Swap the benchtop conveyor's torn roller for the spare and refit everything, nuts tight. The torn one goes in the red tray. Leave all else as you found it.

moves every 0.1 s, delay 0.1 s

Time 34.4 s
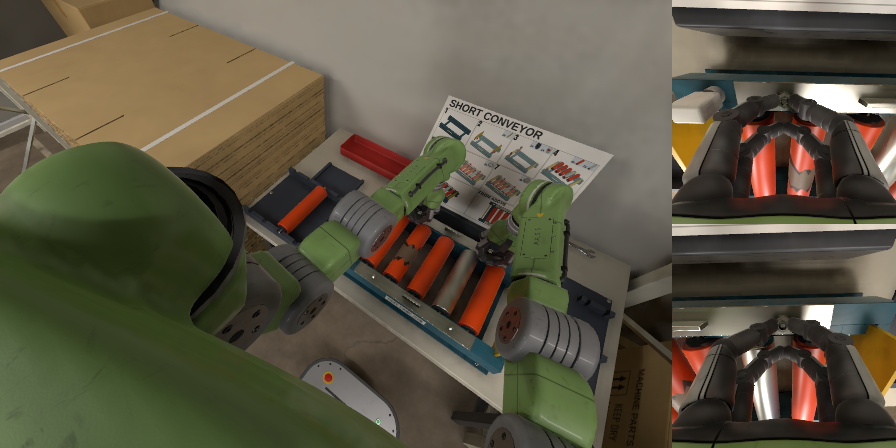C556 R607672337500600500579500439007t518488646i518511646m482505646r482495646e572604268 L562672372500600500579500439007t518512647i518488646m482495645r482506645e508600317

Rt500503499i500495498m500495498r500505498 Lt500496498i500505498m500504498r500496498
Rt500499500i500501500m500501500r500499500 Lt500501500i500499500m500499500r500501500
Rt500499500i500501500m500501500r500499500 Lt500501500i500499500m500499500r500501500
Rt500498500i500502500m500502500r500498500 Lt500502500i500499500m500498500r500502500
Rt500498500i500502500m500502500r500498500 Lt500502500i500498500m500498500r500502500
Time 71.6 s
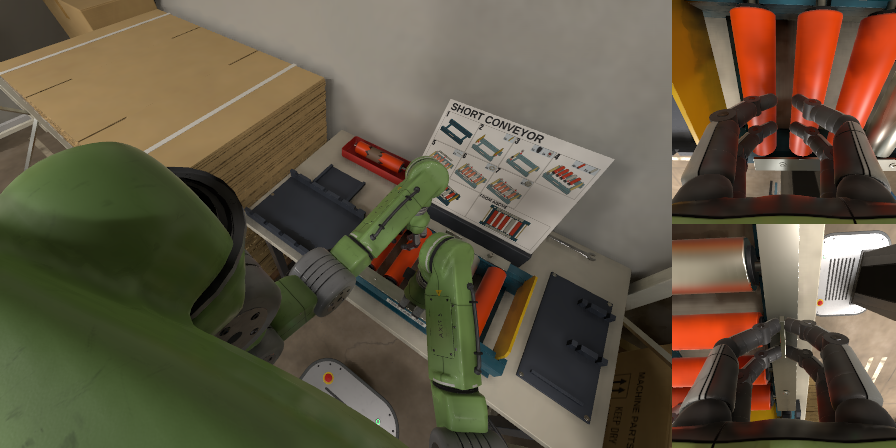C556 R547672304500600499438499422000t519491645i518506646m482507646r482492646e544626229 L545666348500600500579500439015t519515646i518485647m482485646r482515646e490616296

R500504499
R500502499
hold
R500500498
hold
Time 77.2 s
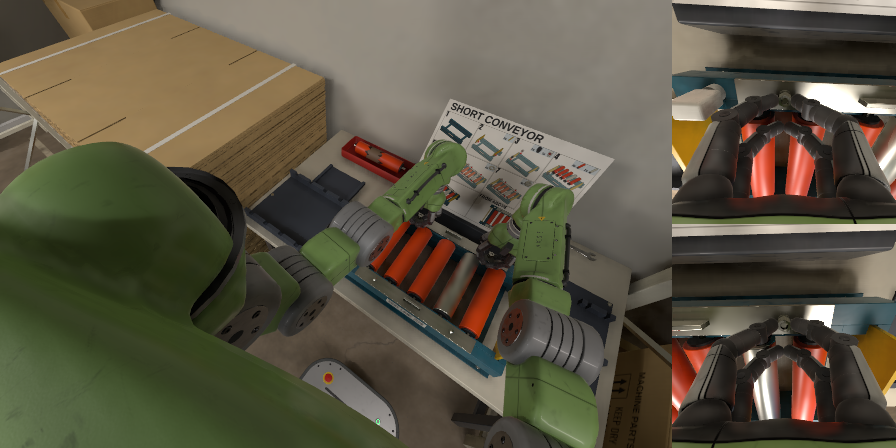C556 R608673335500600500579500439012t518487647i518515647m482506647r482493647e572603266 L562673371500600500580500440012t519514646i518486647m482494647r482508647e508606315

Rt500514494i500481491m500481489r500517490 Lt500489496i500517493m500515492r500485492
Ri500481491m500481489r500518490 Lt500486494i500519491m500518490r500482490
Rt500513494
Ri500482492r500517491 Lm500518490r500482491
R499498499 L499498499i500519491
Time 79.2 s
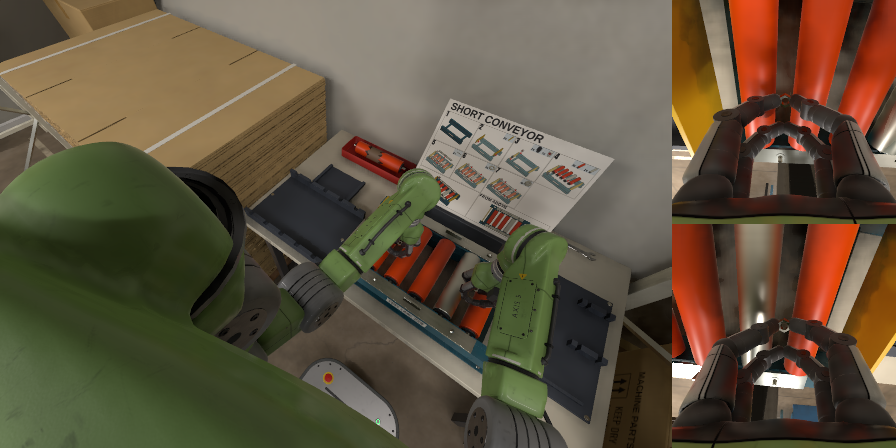C556 R585669305500600502588501453008t518489646i518512646m482504646r482494645e554614236 L539669340501600501581500442008t519512646i518489646m482495646r482506645e484618290

R469501458499494500500e481508460 L469501459
R474501466499495500500e486511468 L475501466499499501500
R482501477499497501500e491508479 L482501477
R491501488499498501500e496502490 L491500488
Re499500497
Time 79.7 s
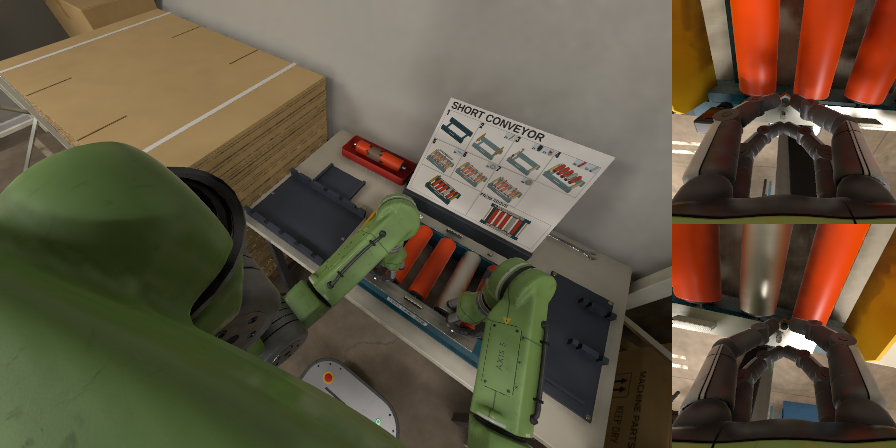C556 R573667289500600501592500461008t518489646i518512646m482504646r482494645e546616218 L527668325501600501582500443008t519512646i518489646m482495646r482506645e470619276

hold
L499501500499500500500
L499500499
hold
hold
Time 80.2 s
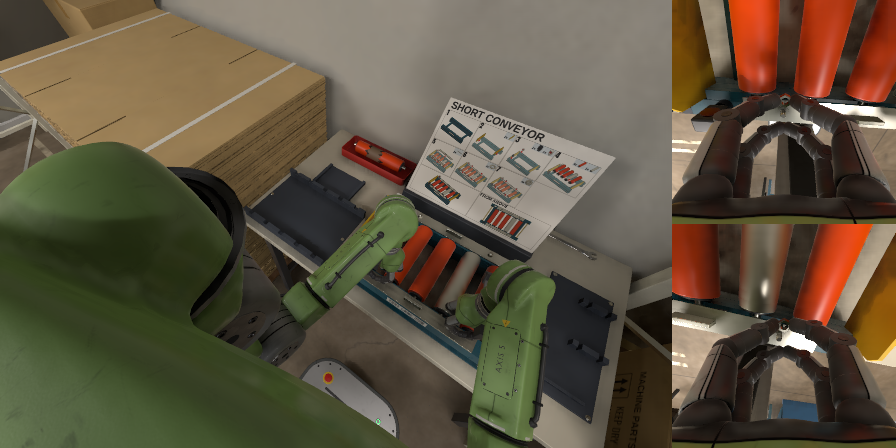C556 R572668288500600501592500461008t518489646i518512646m482504646r482494645e545617217 L526668324500600500582500443008t519512646i518489646m482495646r482506645e468618274

hold
L499500499
hold
hold
R499500498
R497501495 L497500497t500487494i500518492
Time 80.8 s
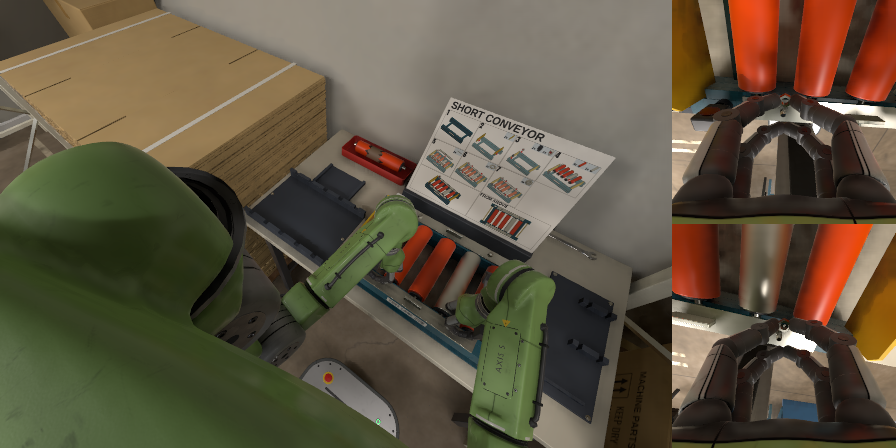C556 R572668288500600501592500461008t518489646i518512646m482504646r482494645e545617217 L526668324500600500582500443008t519512646i518489646m482495646r482506645e468618274

R494502492 L495501494
R491503488 L492503490
R489504486 L491503487
R491506488 L491504488
R495506493 L493504491
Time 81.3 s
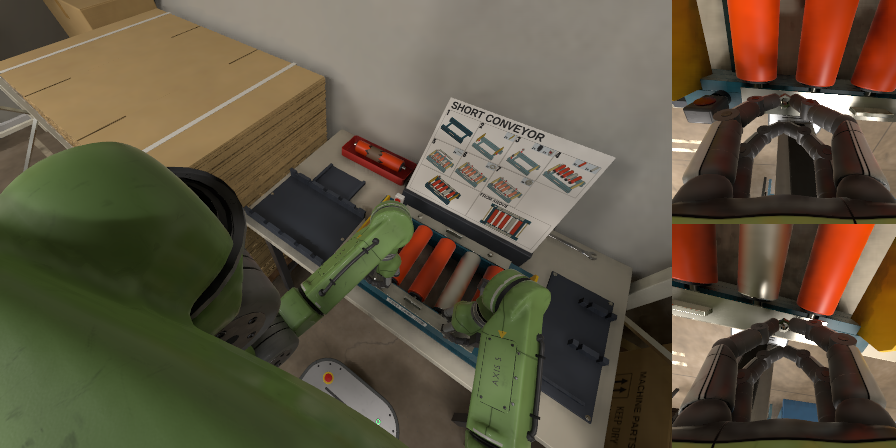C556 R569669284500600501592500461008t518489646i518512646m482504646r482494645e543617212 L523669320500600500582500443008t519512646i518489646m482495646r482506645e465619271

R498506497 L495505495
R499505499 L498505498
R500504500 L500505500
L500504500
R500501499 L499503499
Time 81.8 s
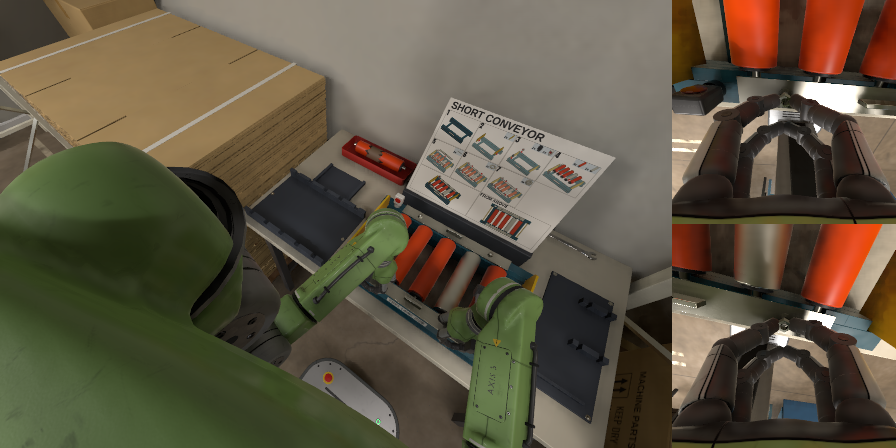C556 R568672283500600501592500461008t518489646i518512646m482504646r482494645e543618210 L522672318500600500582500443008t519512646i518489646m482495646r482506645e463619270

R499500499500501500500 L499501499500501500500
R498500499500507500500 L498500500500507500500
R497499500500514500500 L497500501500514500500
R497499500500518500500 L497500501500517500500
R497499500500517500500 L497500501500517500500
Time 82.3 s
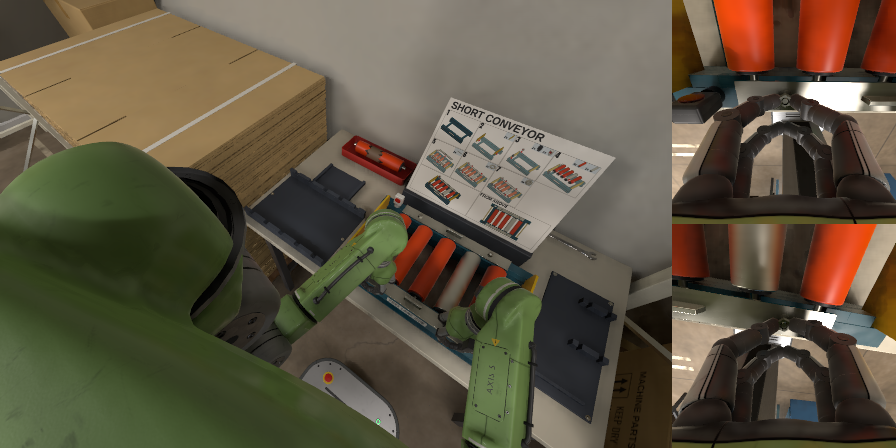C556 R567673283500600501588500452008t518489646i518512646m482504646r482494645e543619210 L521673319500600500576500435008t519513646i518489646m482495646r482506645e463620270

R498499500500511500500 L498500500500511500500
Rt500514494i500483493
L499500499
hold
Rt500510495i500487495m500486493r500513494 Lt500490496i500514495m500514494r500487494
Rt500504498i500495498m500495498r500505498 Lt500497499i500505498m500505498r500495498
Rt500499500i500501500m500501500r500499500 Lt500501500i500499500m500499500r500501500
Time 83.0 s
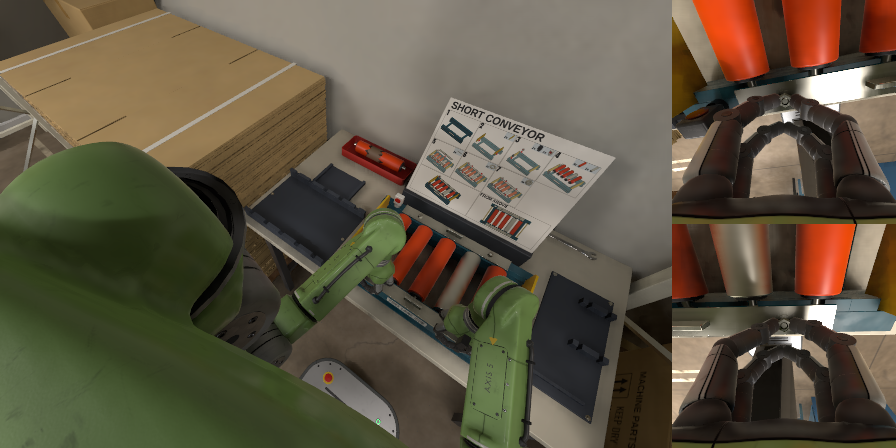C556 R567673283500600501579501439009t518488646i518513646m482505646r482493646e543620210 L521673319500600500565500424009t519513646i518488646m482494646r482506646e463621270

Rt500499500i500501500m500501500r500499500 Lt500501500i500499500r500501500
Rt500498500i500502500m500502500r500498500 Lt500502500i500498500m500498500r500502500
Rt500498500i500502500r500498500 Lt500502500i500498500r500502500
Rt500496500i500504500m500506500r500494500 Lt500503500i500496500m500497500r500503500
Rm500509500r500493500 Li500496500
Rt500499500i500501500 Li500496500
Rm500506500
Li500499500
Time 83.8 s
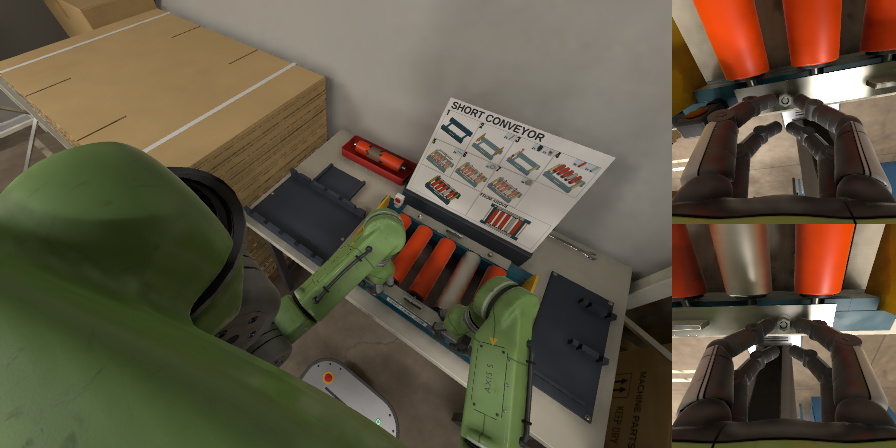C556 R567672283500600501579501439019t518483647i518518646m482514646r482485646e543620210 L521673319500600500565500424018t519517646i518484646m482490646r482511646e463621270

Rr500499500 Lt500501499i500501500
R499500500 L499500500
R492500499 L492500500t500499500
R487500496 L487500499t500497500
R497500489 L496500490
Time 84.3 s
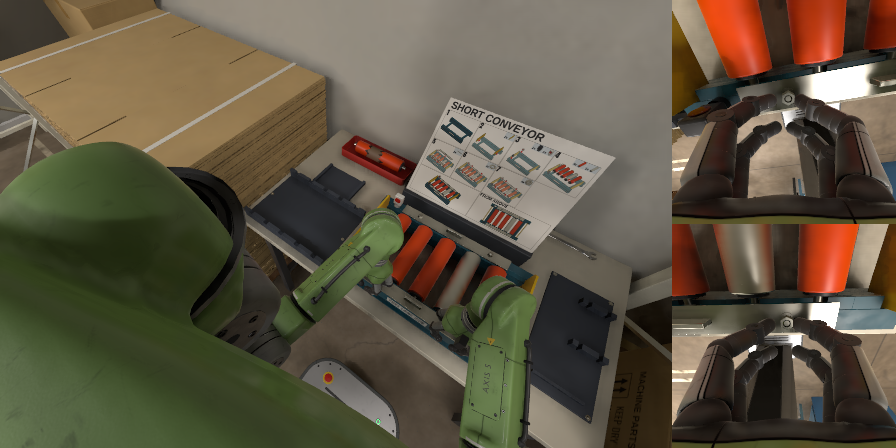C556 R565672283500600501579500439019t518483647i518518647m482517646r482484646e543620210 L519673319500600500565500424018t519519646i518484646m482490646r482511646e462621269

R512500486i500498500 L510500484t500496499
R520500498 L519500493t500498500
R517500513e503499508 L519500510e516504514
R503500522e504497512 L508500522500500499500e514506511
R490501522 L495501525i500507499
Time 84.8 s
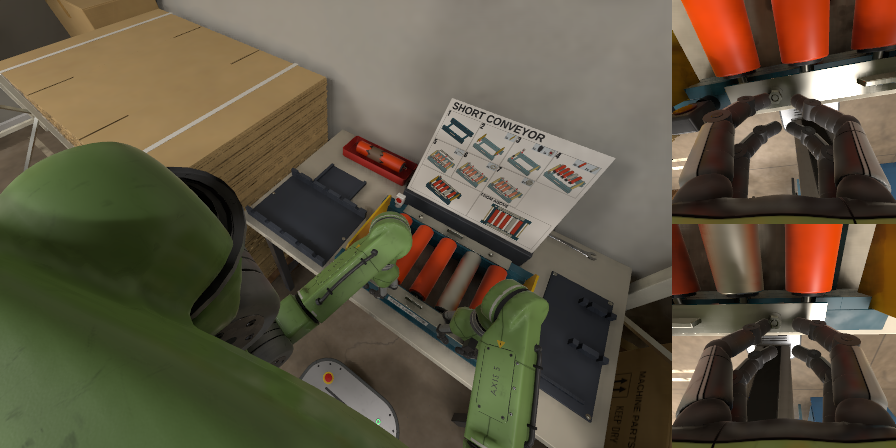C556 R571672284500600501579501439022t518479648i518517647m482517646r482484646e544619211 L525672319500600500565500424020t519514646i518479647m482490646r482511646e465621272

R482501506 L483501509t500501501m500498500r500502500
R483500487r500499501 L480500490t500501500
R496500476 L491500477i500499500
R508501476i500495499 L503501474t498495498i500499500
R517500494 L515500489t499495499
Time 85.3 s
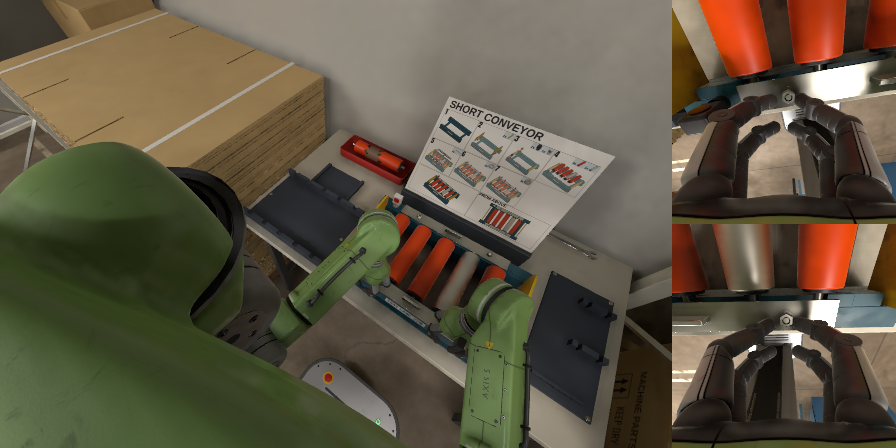C556 R565672281500600501579501439019t518483647i518518647m482517646r482483647e541618208 L518672317501600500565500424016t519517646i518485646m482488646r482513646e460621268

R517501513 L519500510t499499500m500496500r500503500
R504501523 L508500523t500501500i500501500
R490501522i500501500 L495501525
R482501505 L483501509m500498500
R483500486 L481500490
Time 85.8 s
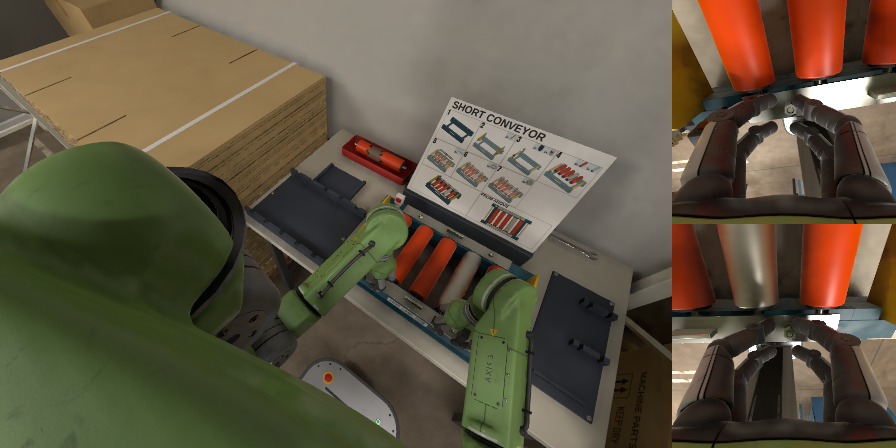C556 R566672286500600500579500439018t518484646i518518646m482517646r482482647e543619213 L521672322501600500565499424017t519517646i518485646m482486646r482515646e464621271

R495500475i500498500 L491500477t499497500
R508500476 L503500474
R518500495t500499500i500497500 L516500490t499496499
R517501514i500499500 L519501510t500499500i500499500r500501500
R503501523 L508501524t500501500
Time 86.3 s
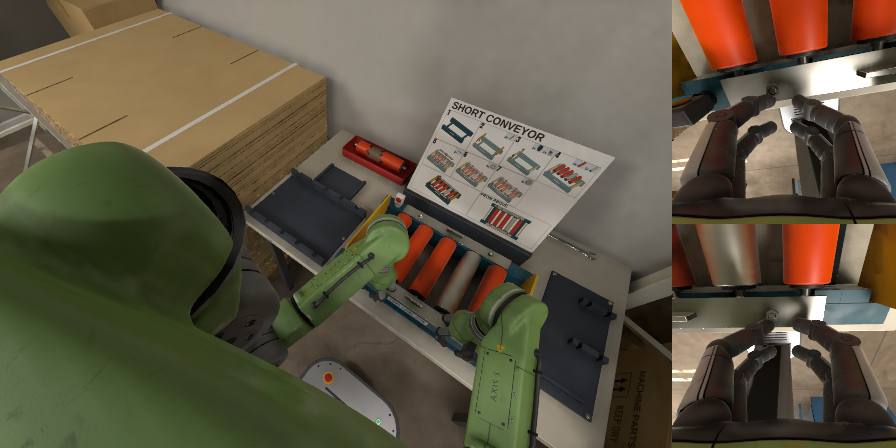C556 R570672282499600501579501439020t518480647i518516646m482517646r482482647e544618210 L523672317500600501565501424018t518515646i518481647m482484646r482516646e463620270

R490501522t501505499i500501500 L496501526
R482501505 L483501509i500504499
R483500486 L480500489
R495500475 L490500476
R508500475t500499500i500495500 L503501474t499495499i500499500
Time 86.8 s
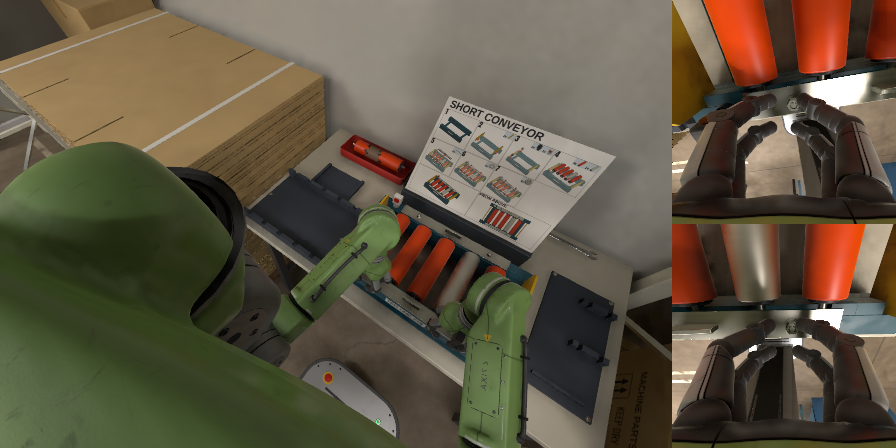C556 R563672283500600501579500439021t518484646i518521647m482517646r482482647e541619210 L517672319501600500565499424021t519521647i518484646m482484646r482516646e460620268

R518500494i500497500 L516500490t499496499
R517500514i500499500 L520500510t500499500
R503501524 L508500523i500501500
R490501522t501505499 L494501524t500501500
R481501504 L482501509
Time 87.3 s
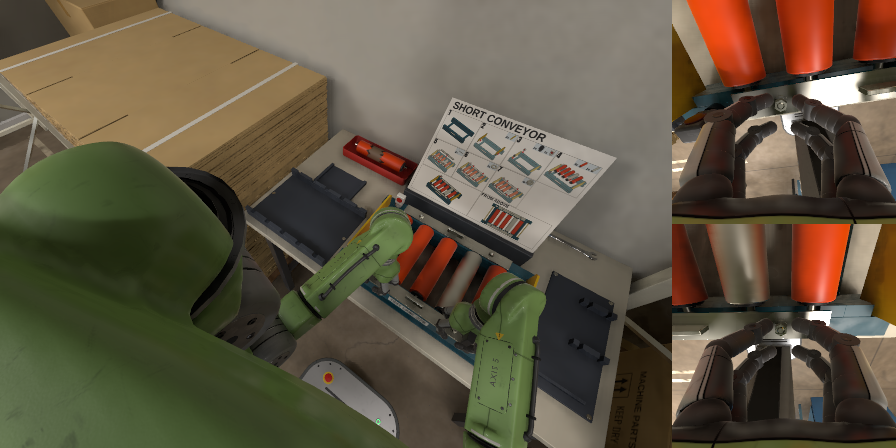C556 R569672286500600500579500439019t518482647i518516646m482517646r482482647e544619213 L524672321501600500565500424018t518516646i518482646m482484646r482516646e465619271

R482500485i500501500 L480500489
R495500475 L491500476
R509501476t500499500i500495499 L503501474t499495499
R518500495i500497500 L516500490t499496499
R517500514i500499500 L519500510t500499500m500499500
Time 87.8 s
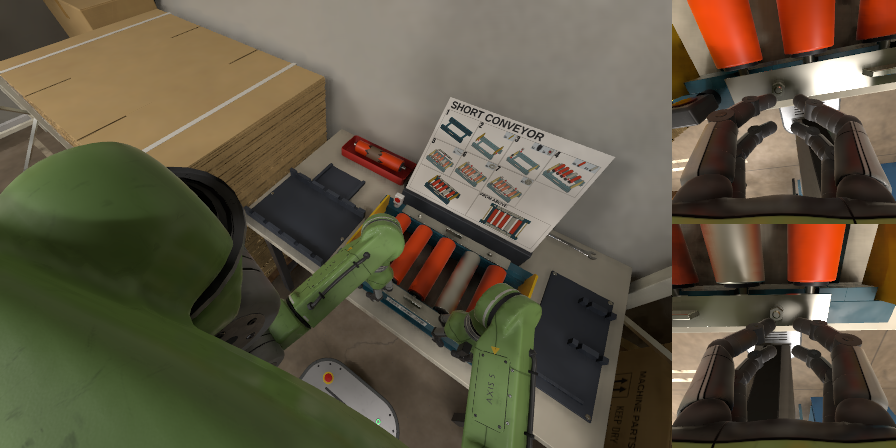C556 R568672280500600501579501439018t518483647i518517646m482517646r482482647e542619208 L521672316501600501565500424017t518517646i518484646m482484646r482516646e461619269

R503500524 L508500523
R490501522t501505499 L495501525t500501500
R481501504 L483501509t500501500
R483500485 L480500489
R496500474t500499500 L490500476m500499501
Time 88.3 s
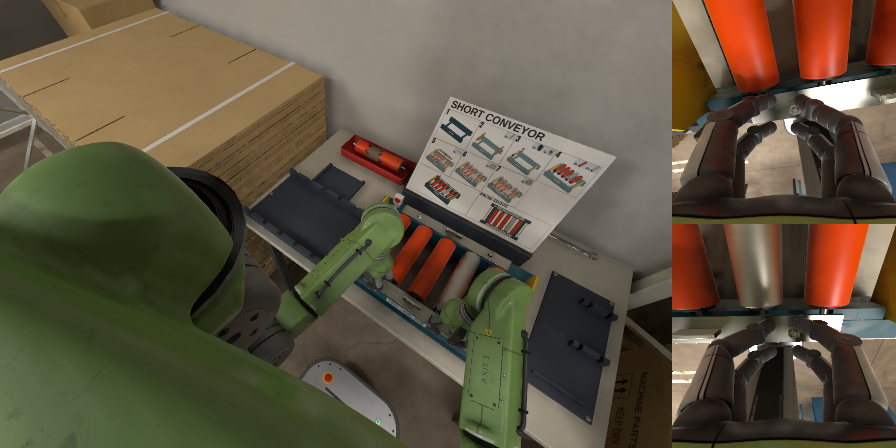C556 R564672285500600501579500439020t518484647i518520647m482517646r482482647e542619212 L519672322501600500565499424020t519520647i518484646m482484646r482516646e462618269

R508501475 L503501474t499495499
R517500494i500497500 L516500490
R517500514i500499500 L519500510t500499500
R504500524 L508500523i500501500
R490501523t501504499i500501500 L495501525
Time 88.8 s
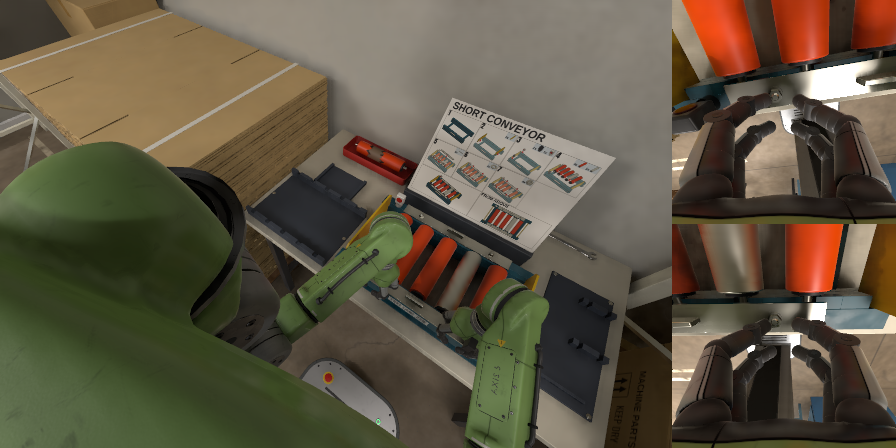C556 R571672284500600501579501439022t518479648i518516646m482517646r482482647e545619212 L525672319500600501565500424022t519516646i518478647m482483647r482516646e465618271

R481501505 L483501509i500504499
R483500485 L480500489m500499500
R496500474i500498500 L491500476i500499500
R509501475 L503501474
R518500495i500497500 L516500491t499497499
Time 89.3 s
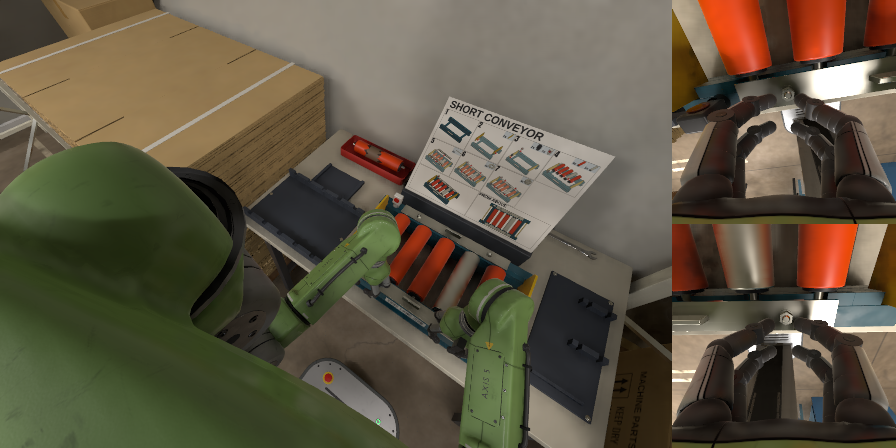C556 R565672281500600501579501439019t518483646i518518646m482517646r482482647e541619208 L518672317501600500565500424018t519518647i518484646m482483646r482516646e459617267

R517500514 L519500510t500499500
R503500524i500499500 L508500523i500501500
R491501524t501505499i500501500 L496501526t500501500
R488501513 L491501516t500501500
R493500502t500501500 L494500504
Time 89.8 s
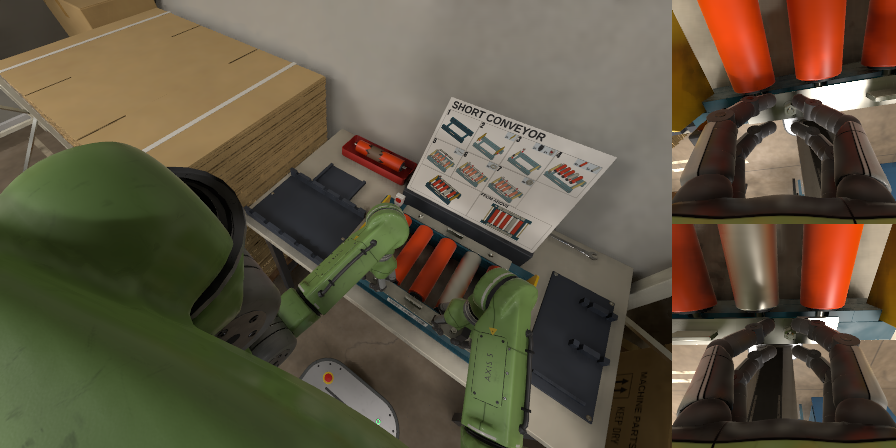C556 R566672287500600500579500439017t518484646i518516646m482517646r482483647e543619213 L521672323500600500565500424017t519517646i518484646m482484646r482516646e464617271

Rt500499500
Lm500499501
hold
R496500495 L495500496
R489500486 L487500489
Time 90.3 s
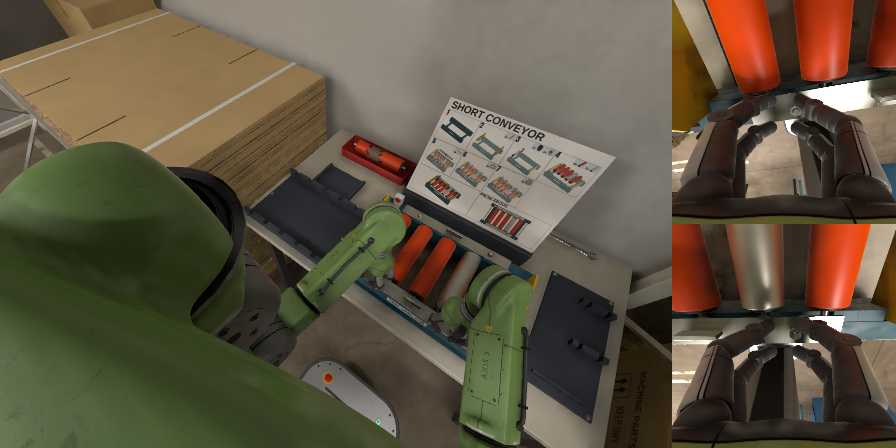C556 R566672288500600501579500439019t518483646i518518647m482517646r482483647e544619214 L521672324501600500565500424018t519518647i518484646m482484646r482516646e465618271

R491500478i500498500 L486500481t499499500m500498500e485503486
R502501474 L496501474t498495499m500499500e489504492
R514501483i500493499 L510501480t498493499e500503502
R520500503 L520500498m500501500e514501512
R512500519i500499500e504499513 L516500516t500501500e517503514
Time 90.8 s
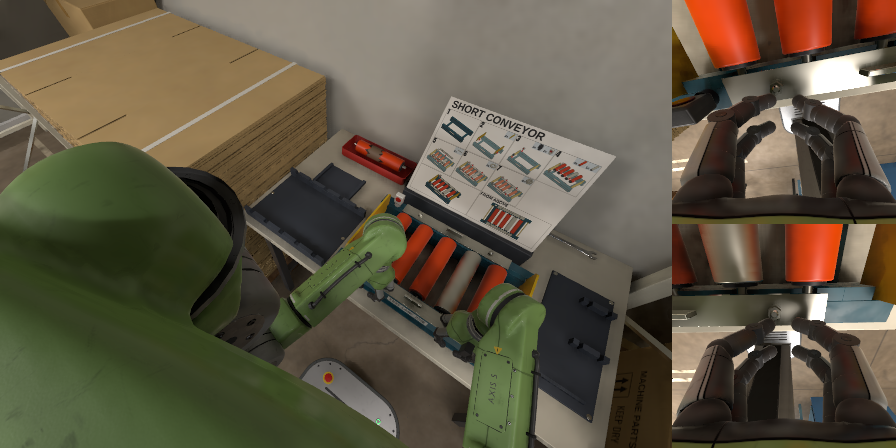C556 R569672280500600501579501439018t518482647i518516646m482517646r482483647e543619208 L522672316500600501565500424017t518516647i518483647m482482647r482516646e461618269

R497500525i500501500e506500518 L503500525e510502508
R485501516t501505499 L489501519i500506499
R481500496 L480500501i500502500
R487500480i500501500 L483500484
R501501473t500499500 L496501474t500496499m500499500
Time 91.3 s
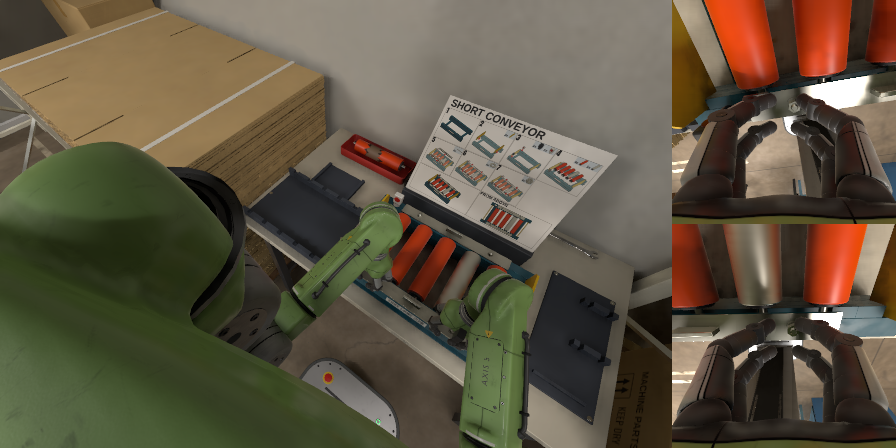C556 R564671285500600501579500439022t518484646i518521647m482517646r482483647e542618211 L518671321501600500565499424023t519522648i518484647m482484647r482516646e461618269

R513501482t500499500i500495499 L509501479t500494499
R519500503 L519500499
R512500519i500499500 L516501516t500499500
R498500525 L503501525t500501500
R486502516t501505499 L489502520
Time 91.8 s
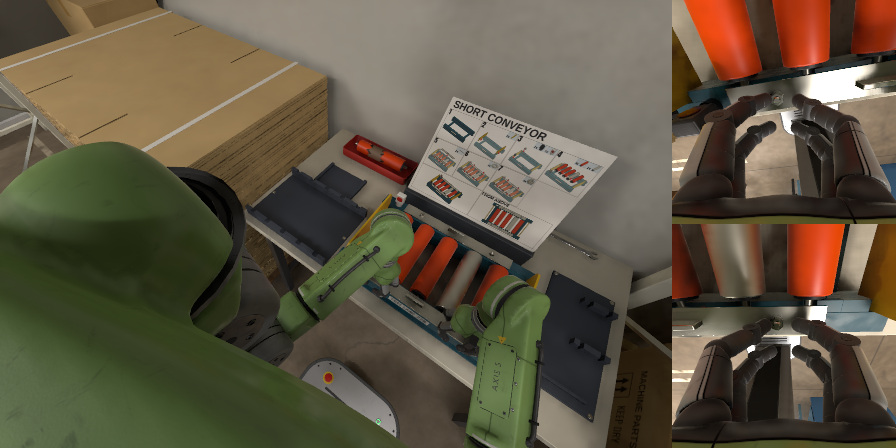C556 R571671285500600501579500439020t518481647i518516646m482517646r482483647e545618212 L525671320501600501565500424020t519516647i518481647m482483647r482516646e465617271

R480501496t500502500 L480500501i500501499
R487500480 L483500483
R501500473 L496501473i500499500
R513501482t500499500 L509501479t498495499
R519500503 L519500498
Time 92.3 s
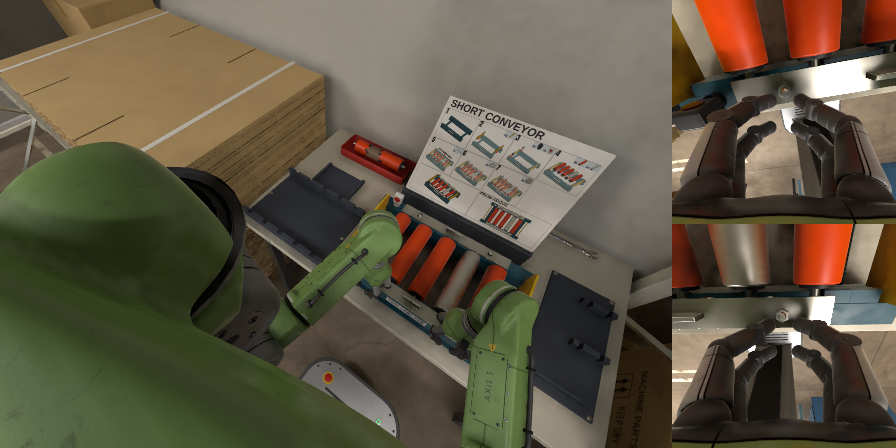C556 R566671280500600501579501439018t518484647i518517646m482517646r482483647e542618208 L519671316501600501565500424018t519517647i518484646m482483646r482516646e460617268

R512501519 L515500516
R498500525 L503500526
R486502516t501505498 L489502520t500501500i500506499
R480500496t500502499 L480500501
R486500480 L483500483
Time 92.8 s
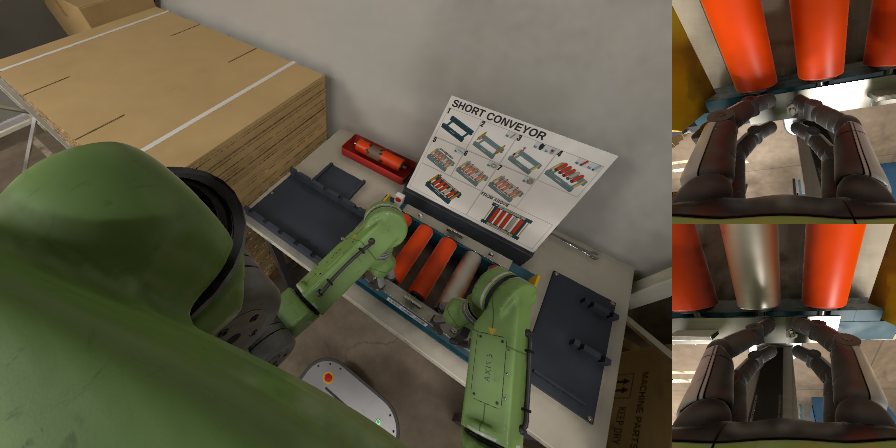C556 R565671286500600500579500439018t518484646i518517646m482517646r482483647e543619213 L520671322501600500565499424019t518519647i518483646m482484646r482516646e463617270

R500500473i500498500 L495501473i500499500
R513501482t500499501i500495500 L509501479t499494498i500499500
R520500503 L519500498
R513501519i500499500 L516500516t500499500
R498501525 L503500526t500501501i500502500
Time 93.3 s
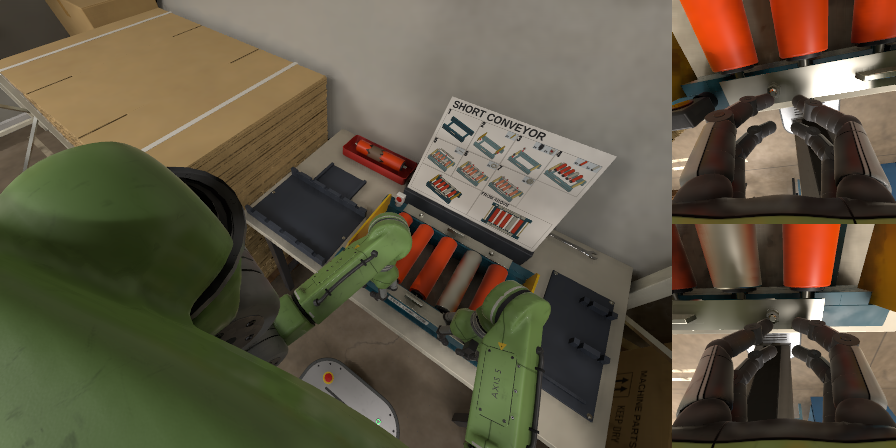C556 R571671283499600501579501439022t517479648i518516647m482517646r482483647e544619211 L524671318500600501565501424022t518516646i518479647m482483646r482516646e464616271

R485502516t501505499i500501500 L489502520i500506499
R480500496t501502499i500501500 L480500501
R486500480 L483500483
R500501473t500499500 L495501473i500499500
R513501482i500496499 L509501479t499495498
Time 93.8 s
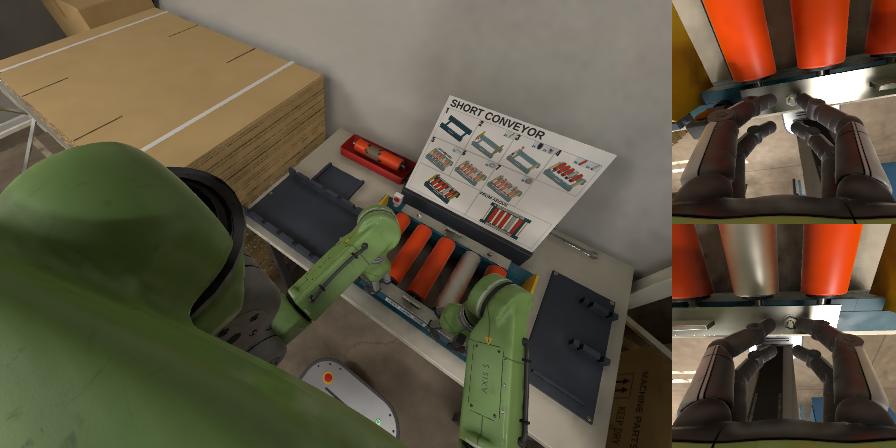C556 R563671282500600501579501439019t519484646i518519647m482517646r482483647e541619209 L517671319501600500565500424020t519519647i518484646m482483646r482516646e460616267

R519500502i500498500 L519500498t500498499
R512500519 L516501516
R498501525i500500501 L503500525t500501500
R486502516t501505499i500501500 L488502519i500506499
R480500496t500502500 L479500501
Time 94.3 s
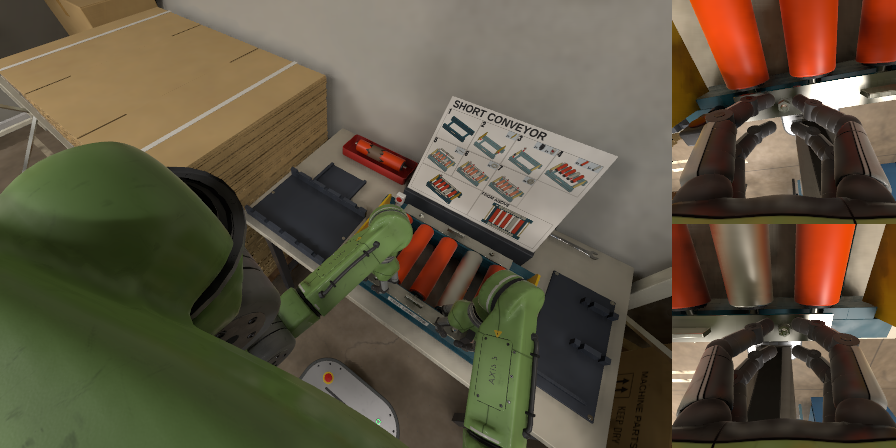C556 R568671286500600500579500439018t518482647i518516647m482517646r482483647e544619213 L523671322500600500565500424018t518517646i518483646m482484646r482516646e465616271

R487500479 L484500483
R502501472t500499500 L497501472t499496499i500503499m500503499r500497499
R515501481i500496500 L511501478t499489497i500509497m500510497r500490497
R520500502i500498500 L521500497t500489496i500515494m500516494r500485494
R512500520i500499500 L516500517t500501501i500496501m500496501r500504501
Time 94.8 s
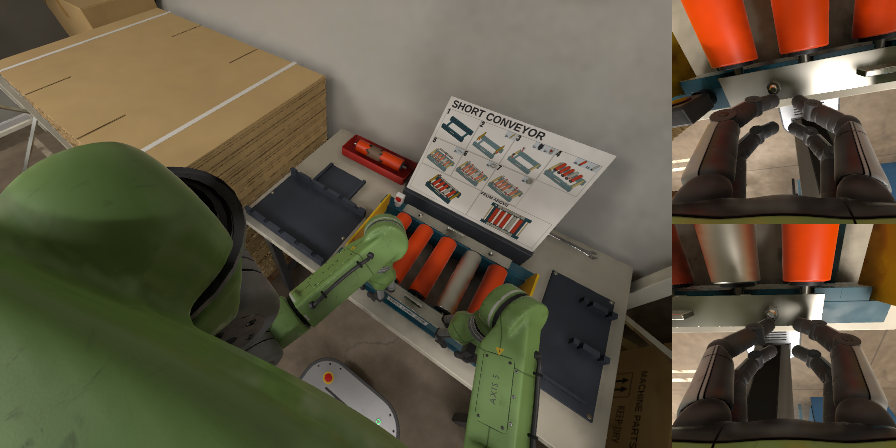C556 R569671280500600501579501439019t518482647i518517647m482517646r482483647e543619208 L522671316500600501565500424010t518514645i518488645m482489645r482511644e461615269

R495501528 L501500530i500490504r500509503
R483503521t502504499 L485502527i500483506
R478501501t501502500i500501500 L476504506i500479508
R487500481 L483500484i500495502
R503501471i500496499e493495479 L497501470i500501500
